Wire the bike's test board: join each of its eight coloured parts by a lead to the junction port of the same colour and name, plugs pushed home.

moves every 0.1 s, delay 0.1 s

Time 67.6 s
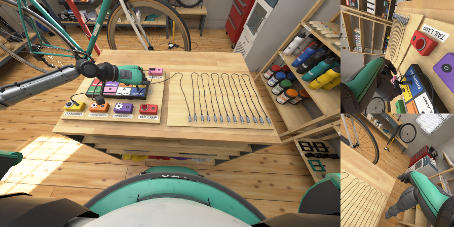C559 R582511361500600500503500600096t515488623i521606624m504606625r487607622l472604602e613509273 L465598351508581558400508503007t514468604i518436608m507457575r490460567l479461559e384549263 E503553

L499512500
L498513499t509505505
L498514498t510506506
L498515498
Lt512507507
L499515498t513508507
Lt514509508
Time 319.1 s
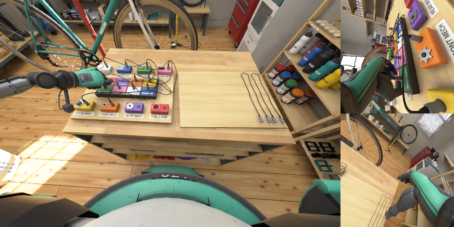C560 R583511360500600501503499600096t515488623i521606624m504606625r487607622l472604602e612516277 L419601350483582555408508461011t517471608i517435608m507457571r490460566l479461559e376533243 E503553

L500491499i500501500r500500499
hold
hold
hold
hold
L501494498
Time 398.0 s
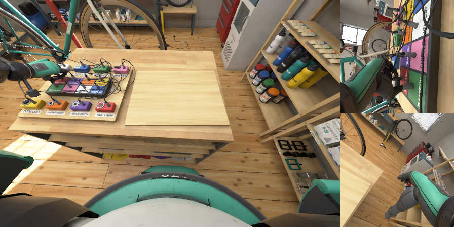C559 R583511360500600501503499600096t515488623i521606624m504606625r487607622l472604602e612516278 L356602366463581545432509428000t517464607i518443610m506455563r490457556l478458551e378542251 E503553

L500510499
L500510499
L500510499
L500510499
hold
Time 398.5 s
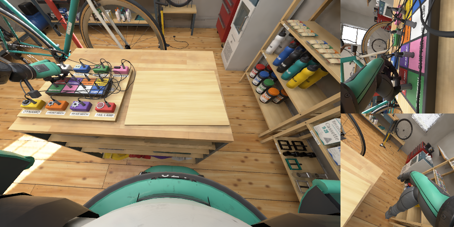C559 R583511360500600501503499600096t515488623i521606624m504606625r487607622l472604602e611516278 L356604366463581545432509428000t517464606i518443610m506455563r490457556l478458551e378542252 E503553

L500510500
hold
hold
L500507499t505474482
L500504500t504481488i505520485m500500502r500501502l500501501
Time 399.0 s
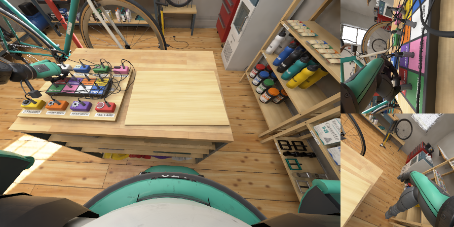C559 R583511360500600501503499600096t515488623i521606624m504606625r487607622l472604602e611516278 L356604366463581545432509428000t516464606i518443610m506455563r490457556l478458551e378543252 E503553

L500503500t502494497i501505494m500500506r500501504l500501503
L500501499t501505500i499494498m500499508r500502508l501503506
L500495499t501507501i499492498m500501510r500502507l501502507
L501487499t501508501i499492499m500501509r500501506
L501483499t501506500i500496500m500501506r500500504
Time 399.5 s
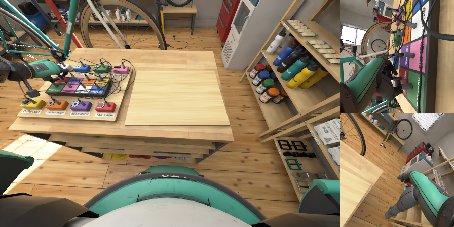C560 R583511360500600501503499600096t515488623i521606624m504606625r487607622l472604602e612516277 L357602365463582544431508428008t517469607i518437608m506456572r490460564l479461558e378542251 E503553

L501484499t500501499i500499500r500500502
L501490499i500501500m500500499
hold
Lt500499500r500500499
hold
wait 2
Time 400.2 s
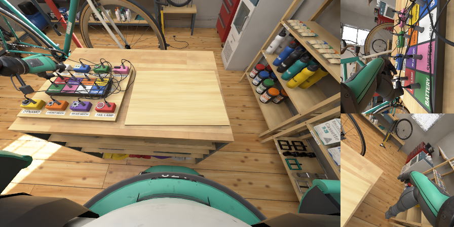C560 R583511360500600501503499600096t515488623i521606624m504606625r487607622l472604602e612516277 L357597365463582544431508428010t518471606i518435607m506457575r490460566l479461559e377539249 E503553

L501495499t500503500i500497500
L502489497t499509501i499491500
L505480494t498514502i498486501
L508473491
L511467488i499494501
L514466485
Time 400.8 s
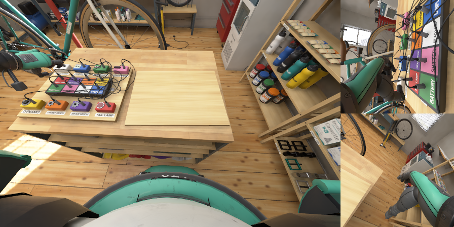C560 R583511360500600500503500600096t515488623i521606624m504606625r487607622l472604602e612516277 L359589362463582544431508428029t516483608i516423608m506457575r490460566l479461559e376535245 E503553

L518466481e497480476
L521468478e498482474
L525474475e500481473
L527478473e502478473
L529487469e505476472
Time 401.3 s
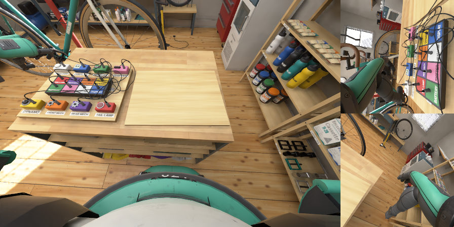C560 R583511360500600501503499600096t515488623i521606624m504606625r487607622l472604602e612516277 L370572352463581545431508428031t516485608i516421609m506457575r490460566l479461559e375524231 E503553

L530488469e507477471
L530489470
L528490472
L521493479
L513496487
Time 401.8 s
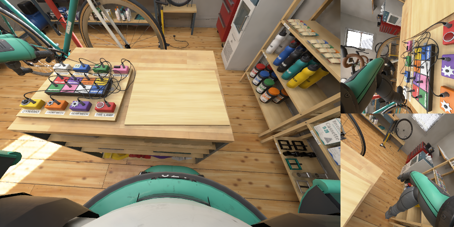C560 R583510360500600500503500600096t515488623i521606624m504606625r487607622l472604602e612516277 L386565336462581544431508428031t516485608i516421609m506457575r490460566l479461559e379511216 E503553

L505499495
L501500499500500499500
hold
hold
hold
